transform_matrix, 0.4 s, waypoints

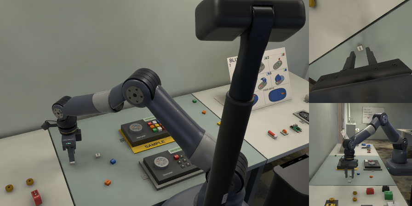R 511 379 46, -1 -1 -100, 97 -26 -1, 34. Base. Camera -398 534 869, 73 -42 -54, -47 -88 5
matrix: 0.261 0.965 -0.011 0.511 0.965 -0.261 -0.009 0.379 -0.012 -0.008 -1.000 0.046; gripper: 0.034
base: 0.000 0.000 0.000

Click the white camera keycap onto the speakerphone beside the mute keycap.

matrix: 0.218 0.976 -0.008 0.511 0.976 -0.218 -0.003 0.381 -0.005 -0.007 -1.000 0.020
